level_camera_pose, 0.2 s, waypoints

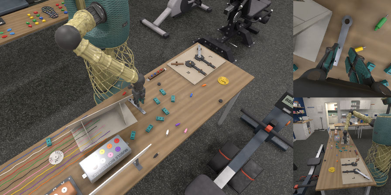R -49 1172 863, 0 100 0, 74 0 67, 32. Base. Camera 1232, 0 79 61, 100 0 0
R488793466500600500574500567032 B500500500

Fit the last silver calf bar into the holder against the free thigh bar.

R483797468501600500573499568032
